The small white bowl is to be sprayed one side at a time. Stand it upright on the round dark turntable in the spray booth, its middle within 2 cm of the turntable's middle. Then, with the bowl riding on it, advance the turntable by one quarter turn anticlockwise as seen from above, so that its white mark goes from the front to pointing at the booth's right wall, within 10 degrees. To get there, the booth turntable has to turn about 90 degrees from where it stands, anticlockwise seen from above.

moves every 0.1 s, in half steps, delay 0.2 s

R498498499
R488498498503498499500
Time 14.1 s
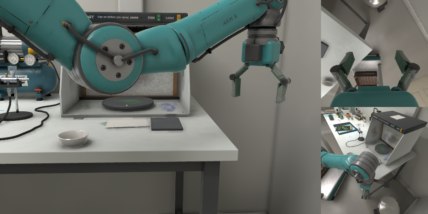C513 R557537417500600500576500434096

R473498498508496496500
R451504496513492492500
R424506494519490487500
R402506491524488485500
R394506488526486485500
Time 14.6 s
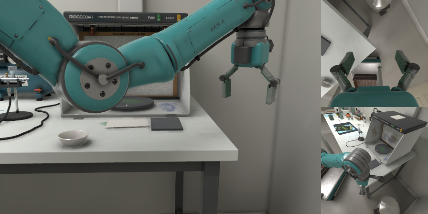C513 R549538417505600507578501438096

R392508489523486487500
R392508489521486488500
R392508489520488490500
R389508491518490491500
R389508491518490491500
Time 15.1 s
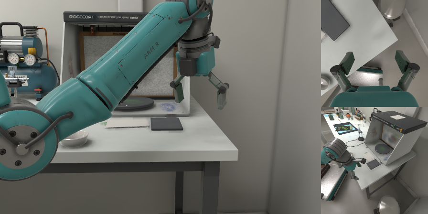C513 R520540415516594530586501448096

R392508489515490492500
R392508488513492494500
R390508489513494494500
R390508489510494495500
R392508489508494496500
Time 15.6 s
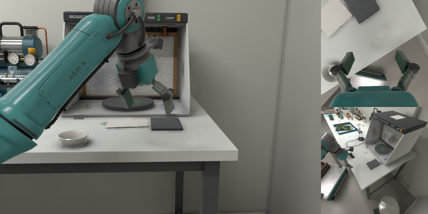C513 R491542413521587544590500455096

R392508488507496498500
R392508488507496498500
R394506488
R398506489
R417506489502498501500
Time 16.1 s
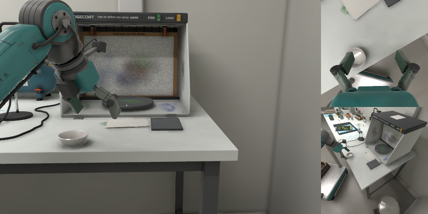C513 R461545410523583550591500459096

R443504494
R470502496
R488500498
hold
R500498500500500500500
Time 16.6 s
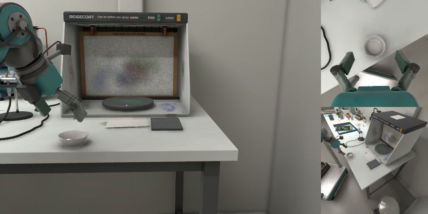C513 R445546409523583551591500459096

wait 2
R499498497
hold
R497496497
hold
R499498497
hold
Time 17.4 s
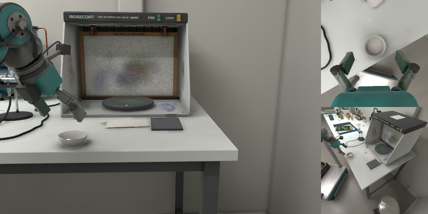C513 R445546409523583551591500459096

hold
R503510505
R506524513
R508536520
R510546522
R509546518
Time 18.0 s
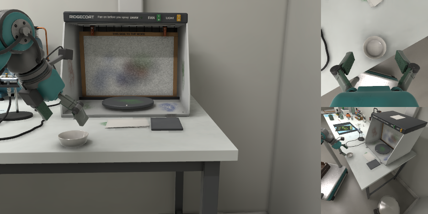C513 R446550411523583551591500459096

R506538513500500500464
R503526509
R503514505
R500506500
R498500499
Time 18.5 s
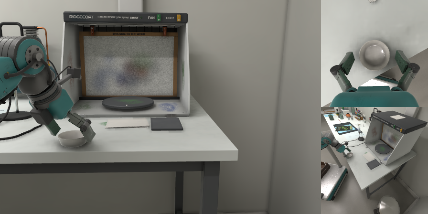C513 R448560415523583551591500459095

hold
hold
hold
R501486503
R501470509
R504454525
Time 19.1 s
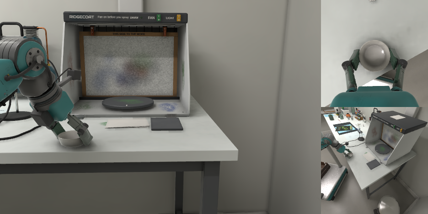C513 R448561415523583551591500459069

R508446545
R512448565500498500500
R515456583
R518468592500498500500
R520480597500496500500
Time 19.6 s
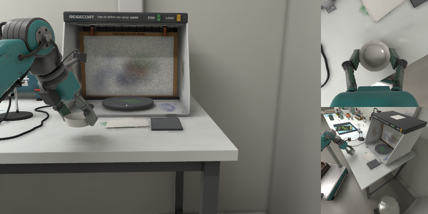C513 R450550425522583551592500460069

R519490601502496501500
R519494601502496501500
R519496601503496499500
R519498601503496499500
R519498601
